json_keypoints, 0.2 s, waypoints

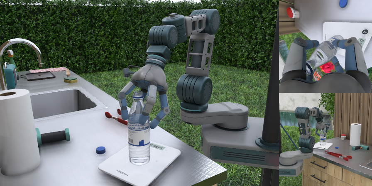R 342 410 150, 17 51 -84, -86 -35 -38, 62, tips 0 -40 157, 42 0 157, 0 42 158, -40 0 157. Camera 160 1008 404, 28 -92 -27, -96 -28 -3
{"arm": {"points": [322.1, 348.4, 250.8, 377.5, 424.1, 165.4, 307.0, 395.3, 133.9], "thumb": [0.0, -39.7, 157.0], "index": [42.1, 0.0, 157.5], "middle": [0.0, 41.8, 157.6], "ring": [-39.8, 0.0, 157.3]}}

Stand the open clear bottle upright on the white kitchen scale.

{"arm": {"points": [322.3, 347.9, 249.6, 395.5, 430.4, 171.7, 289.4, 387.7, 124.8], "thumb": [0.0, -64.2, 157.0], "index": [63.2, 0.0, 157.5], "middle": [0.0, 62.9, 157.6], "ring": [-64.2, 0.0, 157.4]}}
